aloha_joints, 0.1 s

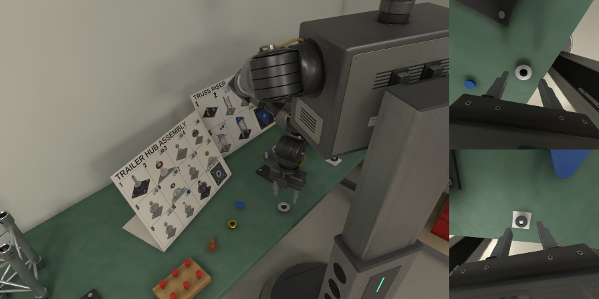R joints 72 22 -122 119 -62 -35 -42, 332 -170 76, 4 2 -100, 71 -70 1, 50. L joints 64 -7 -142 134 -72 -52 2, 161 145 69, 1 -1 -100, -79 -61 0, 62. Torso joints 894. Base. Camera -504 556 885, 75 -22 -62, -32 -95 -4
[1.122, -0.121, -2.486, 2.331, -1.250, -0.909, 0.027, 0.56, 1.265, 0.383, -2.125, 2.078, -1.076, -0.604, -0.740, 0.46, 0.894, 0.000, 0.000, 0.000]

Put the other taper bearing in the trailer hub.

[1.114, -0.109, -2.488, 2.320, -1.242, -0.904, 0.019, 0.56, 1.249, 0.361, -2.132, 2.051, -1.076, -0.576, -0.804, 0.46, 0.894, 0.000, 0.000, 0.000]
